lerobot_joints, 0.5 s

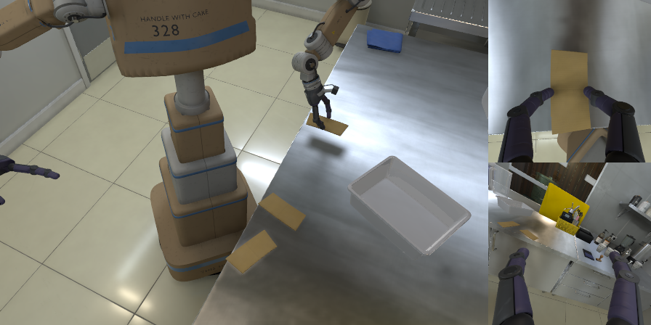R joints -34 67 10 79 -5 61 118, 371 -480 1074, 73 68 -7, 64 -65 42, 126, tips 0 -74 146, 0 74 147. L joints -2 75 -65 128 1 -70 -148, 203 434 859, 34 31 -89, 68 -73 0, 47, tips 0 31 146, 0 -33 147. Torso joints 623. Camera 1054 -179 1809, -61 22 -76, 33 94 1
{"right_j1.pos": -33.7, "right_j2.pos": 67.3, "right_j3.pos": 9.6, "right_j4.pos": 78.8, "right_j5.pos": -5.4, "right_j6.pos": 60.6, "right_j7.pos": 118.1, "right_grip.pos": 100, "right_thumb_x.pos": 0.0, "right_thumb_y.pos": -74.4, "right_thumb_z.pos": 146.1, "right_index_x.pos": 0.0, "right_index_y.pos": 73.6, "right_index_z.pos": 146.7, "left_j1.pos": -1.6, "left_j2.pos": 74.5, "left_j3.pos": -65.1, "left_j4.pos": 127.8, "left_j5.pos": 1.3, "left_j6.pos": -69.9, "left_j7.pos": -147.9, "left_grip.pos": 37, "left_thumb_x.pos": 0.0, "left_thumb_y.pos": 30.6, "left_thumb_z.pos": 146.0, "left_index_x.pos": 0.0, "left_index_y.pos": -33.2, "left_index_z.pos": 146.6, "t1.pos": 623.2}

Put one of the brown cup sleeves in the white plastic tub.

{"right_j1.pos": -33.8, "right_j2.pos": 67.3, "right_j3.pos": 9.7, "right_j4.pos": 78.9, "right_j5.pos": -5.4, "right_j6.pos": 60.5, "right_j7.pos": 118.2, "right_grip.pos": 100, "right_thumb_x.pos": 0.0, "right_thumb_y.pos": -74.4, "right_thumb_z.pos": 146.1, "right_index_x.pos": 0.0, "right_index_y.pos": 73.6, "right_index_z.pos": 146.8, "left_j1.pos": 6.7, "left_j2.pos": 70.6, "left_j3.pos": -47.1, "left_j4.pos": 132.6, "left_j5.pos": -68.8, "left_j6.pos": -67.8, "left_j7.pos": -95.5, "left_grip.pos": 26, "left_thumb_x.pos": 0.0, "left_thumb_y.pos": 13.6, "left_thumb_z.pos": 140.9, "left_index_x.pos": 0.0, "left_index_y.pos": -7.5, "left_index_z.pos": 138.7, "t1.pos": 622.6}
